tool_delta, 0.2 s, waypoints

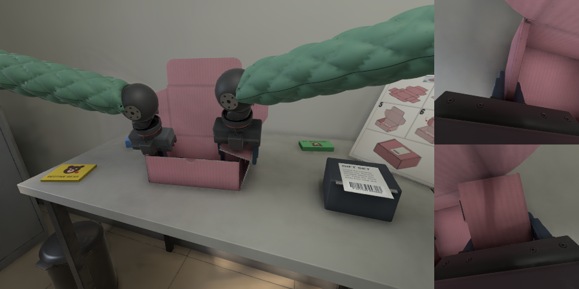R 50 272 548, 6 93 37, 98 2 -22, 74. L -170 303 592, 7 94 35, 98 1 -20, 9. Base. Camera 321, -1 39 92, 100 3 0

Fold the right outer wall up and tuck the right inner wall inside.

R491500523498501499492 L500500507500504499497 B500500500
